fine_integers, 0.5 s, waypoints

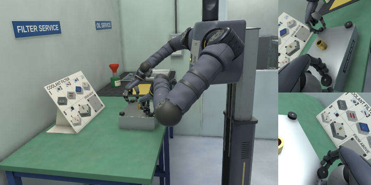R 424 -311 941, 0 0 -100, 97 24 0, 33, tips 14 23 125, 24 73 126, 7 69 126, -10 40 66, -22 39 60. L 332 -60 942, 0 0 -100, -56 83 0, 37, tips 16 -21 124, 24 -73 125, 6 -73 125, -10 -40 66, -21 -39 60. Base. Camera 426 1074 1396, -3 -96 -28, -100 5 -6
42421,-31065,94084,-19337,-24688,5,3296,1411,2286,12478,2410,7271,12552,667,6892,12568,-964,4007,6564,-2153,3884,5958,33241,-6018,94227,-9175,30031,-64,3707,1561,-2073,12423,2387,-7271,12528,641,-7290,12523,-960,-3977,6593,-2108,-3870,5992,0,0,0

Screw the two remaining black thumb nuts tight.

42499,-31105,93975,-19349,-24691,-5,1189,1564,3761,12210,2312,6636,12454,575,6019,12412,-964,4007,6464,-2154,3929,5905,33274,-6043,94208,-9176,30034,-58,3709,1542,-2016,12397,2387,-7297,12549,642,-7298,12521,-964,-3975,6580,-2089,-3860,5997,-14,0,2
